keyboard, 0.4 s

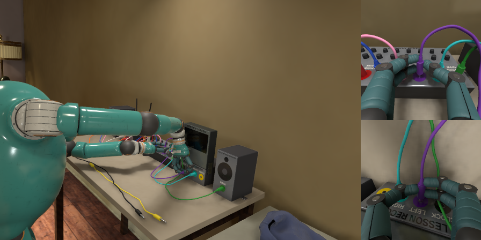R 66 524 1195, 25 96 -12, -70 26 67, 6, tips 0 -11 128, 12 12 129, -12 12 130. L -43 471 1397, 74 15 66, 66 3 -75, 6, tips 0 11 144, 12 -10 144, -12 -13 145. Base. Camera 554, 2 22 98, 100 -9 0

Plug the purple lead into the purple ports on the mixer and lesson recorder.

R> d7 w6 x6 L> f14 w1 x6
